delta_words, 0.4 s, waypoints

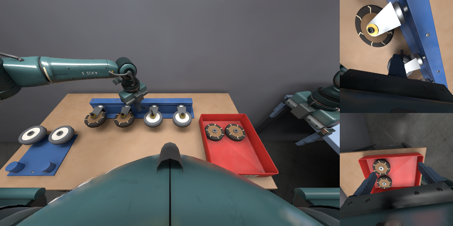R 419 344 223, 0 100 0, 17 0 -99, 109. L -153 413 377, 1 100 -1, 67 0 74, 0. Base. Head 0 50. Camera 551, 0 76 65, 100 0 0

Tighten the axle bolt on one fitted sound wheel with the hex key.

R left 1 away 1 tipaway 0 L right 9 away 25 tipaway 1 ccw 1 open 1 B500500500 E501500
